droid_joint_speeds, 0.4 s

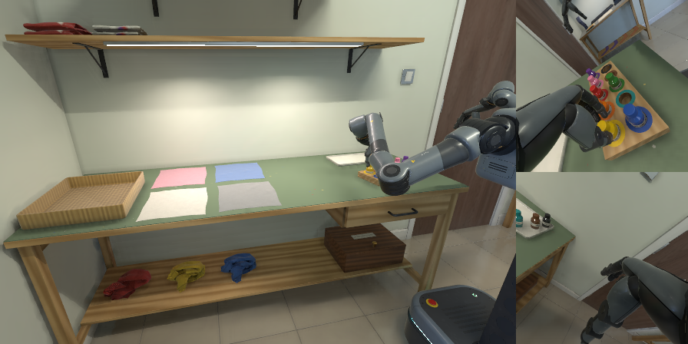R joints 29 61 -8 133 55 -100 48, 520 -249 205, 0 0 -100, 100 0 0, 96, tips 17 -13 122, 29 106 123, 6 107 125, -18 107 121. L joints 3 58 13 120 95 -92 -43, 454 324 80, 0 0 -100, -31 95 0, 27, tips 17 -24 124, 25 -67 125, 6 -70 125, -13 -42 58. Torso joints 530. Base. Camera -601 1061 489, 92 -16 -36, -17 -98 -2

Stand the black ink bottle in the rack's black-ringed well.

[0.00, 0.00, 0.00, 0.00, 0.00, 0.00, 0.00, 0.00, 0.000, 0.000, 0.000, 0.000, 0.000, 0.000, 0.000, 0.000, 0.000, 0.000, 0.000, 0.000, 0.00, 0.00, 0.00, 0.00, 0.00, 0.00, 0.00, 0.59, 0.000, 0.001, 0.001, 0.000, -0.004, 0.000, 0.000, 0.000, 0.000, 0.001, 0.003, 0.013, 0.000, 0.000, 0.000, 0.000]
